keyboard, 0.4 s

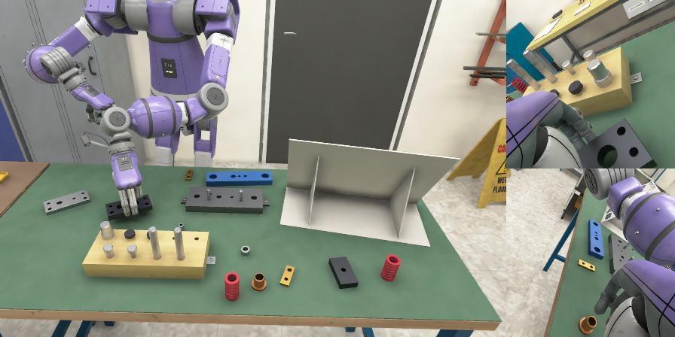R -448 488 968, 0 100 0, 96 0 -26, 26, tips 16 18 107, 16 75 108, 6 43 75, -10 40 66. L -318 592 714, 0 100 0, -45 0 89, 49, tips 15 -16 124, 24 -80 125, 6 -80 125, -10 -42 57. Base. Camera 632, 2 55 84, 100 -3 0

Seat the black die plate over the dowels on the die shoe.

R> x1 L> d69 r36 w18 e8 x15
